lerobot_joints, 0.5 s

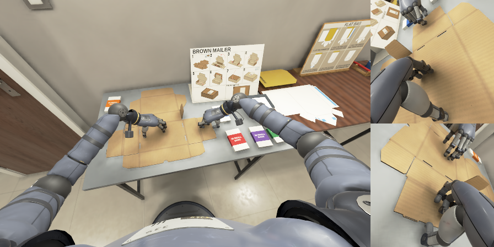R joints 46 39 -59 73 98 -63 -73, 533 -178 -2, 1 7 -100, 5 100 7, 27, tips 16 17 107, 16 75 108, 6 43 74, -10 40 66, -21 39 59. L joints 32 29 -39 88 67 -70 -45, 520 111 16, 1 0 -100, -26 97 0, 89, tips 15 3 125, 21 -96 126, 3 -105 125, -12 -100 122, -27 -98 105. Torso joints 725. Base. Head -6 54. Camera 118 -9 627, 59 -6 -81, -11 -99 0
{"right_j1.pos": 45.6, "right_j2.pos": 39.5, "right_j3.pos": -59.3, "right_j4.pos": 73.4, "right_j5.pos": 98.3, "right_j6.pos": -62.8, "right_j7.pos": -72.7, "right_grip.pos": 28, "right_thumb_x.pos": 16.1, "right_thumb_y.pos": 17.3, "right_thumb_z.pos": 106.7, "right_index_x.pos": 16.3, "right_index_y.pos": 75.3, "right_index_z.pos": 107.5, "right_middle_x.pos": 6.2, "right_middle_y.pos": 43.5, "right_middle_z.pos": 74.3, "right_ring_x.pos": -9.9, "right_ring_y.pos": 39.9, "right_ring_z.pos": 65.7, "right_little_x.pos": -21.5, "right_little_y.pos": 39.1, "right_little_z.pos": 59.4, "left_j1.pos": 32.5, "left_j2.pos": 29.0, "left_j3.pos": -39.5, "left_j4.pos": 87.9, "left_j5.pos": 66.7, "left_j6.pos": -69.6, "left_j7.pos": -45.1, "left_grip.pos": 93, "left_thumb_x.pos": 14.8, "left_thumb_y.pos": 3.0, "left_thumb_z.pos": 125.2, "left_index_x.pos": 21.3, "left_index_y.pos": -96.5, "left_index_z.pos": 126.0, "left_middle_x.pos": 3.4, "left_middle_y.pos": -105.1, "left_middle_z.pos": 124.5, "left_ring_x.pos": -12.4, "left_ring_y.pos": -100.0, "left_ring_z.pos": 121.6, "left_little_x.pos": -27.4, "left_little_y.pos": -98.3, "left_little_z.pos": 105.5, "t1.pos": 724.7, "forward.pos": 0.0, "left.pos": 0.0, "turn_left.pos": 0.0, "pan.pos": -6.1, "tilt.pos": 53.9}

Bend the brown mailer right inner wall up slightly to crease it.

{"right_j1.pos": 39.1, "right_j2.pos": 37.9, "right_j3.pos": -48.1, "right_j4.pos": 65.3, "right_j5.pos": 116.2, "right_j6.pos": -68.1, "right_j7.pos": -90.8, "right_grip.pos": 26, "right_thumb_x.pos": 16.0, "right_thumb_y.pos": 20.1, "right_thumb_z.pos": 106.0, "right_index_x.pos": 15.9, "right_index_y.pos": 75.8, "right_index_z.pos": 107.9, "right_middle_x.pos": 6.2, "right_middle_y.pos": 43.6, "right_middle_z.pos": 74.6, "right_ring_x.pos": -10.0, "right_ring_y.pos": 39.9, "right_ring_z.pos": 65.7, "right_little_x.pos": -21.2, "right_little_y.pos": 39.1, "right_little_z.pos": 59.5, "left_j1.pos": 32.7, "left_j2.pos": 28.2, "left_j3.pos": -40.9, "left_j4.pos": 85.9, "left_j5.pos": 65.0, "left_j6.pos": -70.1, "left_j7.pos": -45.0, "left_grip.pos": 72, "left_thumb_x.pos": 15.5, "left_thumb_y.pos": -4.5, "left_thumb_z.pos": 126.3, "left_index_x.pos": 20.5, "left_index_y.pos": -93.3, "left_index_z.pos": 126.8, "left_middle_x.pos": 3.7, "left_middle_y.pos": -99.0, "left_middle_z.pos": 125.5, "left_ring_x.pos": -12.5, "left_ring_y.pos": -99.8, "left_ring_z.pos": 121.6, "left_little_x.pos": -27.6, "left_little_y.pos": -99.9, "left_little_z.pos": 105.2, "t1.pos": 723.8, "forward.pos": 0.0, "left.pos": 0.0, "turn_left.pos": 0.0, "pan.pos": -5.9, "tilt.pos": 53.9}
